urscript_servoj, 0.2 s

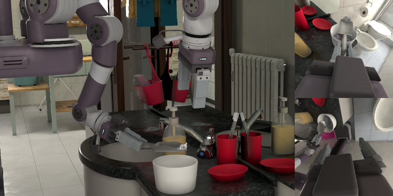R joints 40 35 15 102 19 41 -56, 361 -383 1183, 0 28 -96, 0 -96 -28, 94. L joints -48 75 52 80 0 -95 1, 310 -89 986, 62 -68 -39, -74 -67 1, 21. Torso joints 990. Camera -69 -1475 1377, 28 95 -17, 96 -29 -3
servoj([0.7034, 0.6028, 0.2675, 1.7730, 0.3268, 0.7127, -0.9743]) # right
rq_move(0) # right
servoj([-0.8433, 1.3153, 0.9051, 1.3990, 0.0062, -1.6540, 0.0091]) # left
rq_move(197) # left
set_torso([0.990])

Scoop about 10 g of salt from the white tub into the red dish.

servoj([0.7016, 0.6029, 0.2674, 1.7730, 0.3268, 0.7124, -0.9722]) # right
servoj([-0.8153, 1.3157, 0.9058, 1.3976, -0.0202, -1.6571, -0.0039]) # left
rq_move(254) # left
